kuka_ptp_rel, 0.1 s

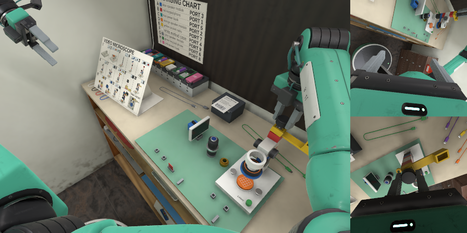R joints 122 62 -108 78 -79 102 48, 606 -524 279, 2 -1 -100, -55 -83 -1, 33. L joints 104 57 -57 122 -55 80 -110, 405 145 406, 13 -64 -76, -17 -77 62, 110. Torso joints 586. Camera 132 -470 651, 62 40 -68, 52 -85 -3

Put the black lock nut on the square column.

R: PTP_REL {A1 -0.14, A2 0.22, A3 -0.01, A4 0.30, A5 -0.08, A6 -0.19, A7 0.08}
R: GRIP(23.3)
